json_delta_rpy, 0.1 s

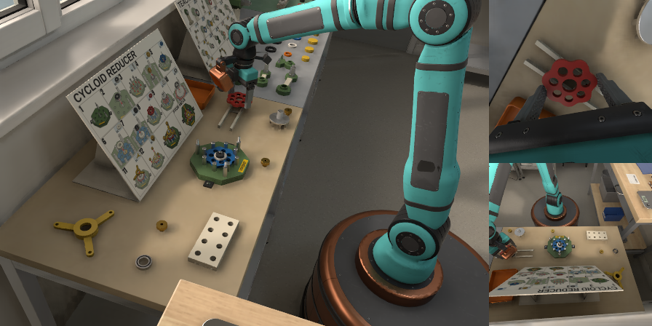R 674 -284 772, 0 0 -100, -76 66 0, 86. Camera 461 851 1465, 11 -76 -64, -97 -23 10

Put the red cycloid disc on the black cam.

{"arm": {"position": {"x": -1.3, "y": 24.2, "z": 8.0}, "rotation": {"roll": 0.1, "pitch": -0.1, "yaw": -5.8}, "grip": 0.69}}
